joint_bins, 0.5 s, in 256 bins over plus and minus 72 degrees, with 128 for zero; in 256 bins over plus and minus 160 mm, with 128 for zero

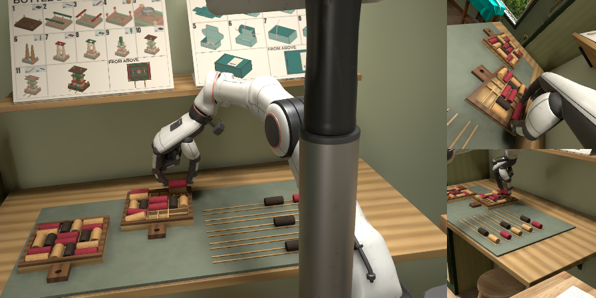R joints -5 38 60 15 77 -112, 774 182 87, 20 -4 -98, 17 99 -1, 29, tips 21 32 176, 21 100 178, 9 64 89, -14 61 80, -31 59 73. Torso joints 425. Base. Camera -401 340 629, 90 -23 -36, -27 -96 -6

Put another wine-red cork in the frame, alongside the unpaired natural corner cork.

128 129 126 127 129 129 25 128 125 129 128 130 129 128 128 128 128 128 128 128 128 128 128 128 128 128
